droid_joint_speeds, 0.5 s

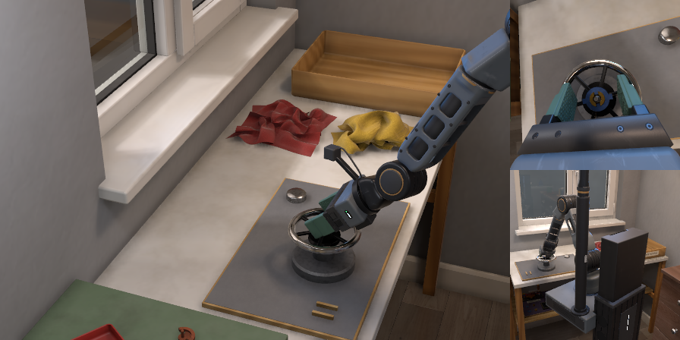R joints 3 27 125 40 -24 157, 553 -77 119, 69 -30 -66, -40 -92 0, 64. Torso joints 496. Base. Camera 649 1196 1018, 2 -85 -53, -100 -2 -1

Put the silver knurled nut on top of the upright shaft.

[0.12, -0.22, 0.00, 0.26, 0.36, -0.74, 0.32, 0.000, 0.000, 0.000, 0.000]
